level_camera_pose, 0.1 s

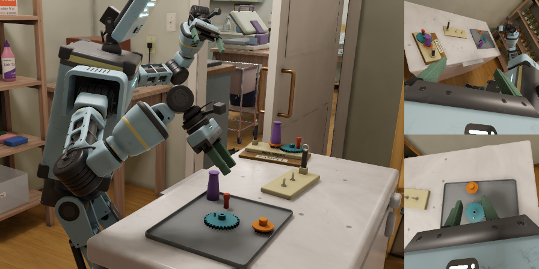R 80 392 1095, 62 77 -17, -30 4 -95, 43. L 34 154 1847, 21 55 -81, -84 -33 -44, 110. Base. Camera 563, 1 27 96, 100 -4 0
R520598524562577483470504405043 L509538712521555419416467456110 B500500500

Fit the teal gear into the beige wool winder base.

R520598523562577483470504405043 L509538711521555419416467456110 B505479446
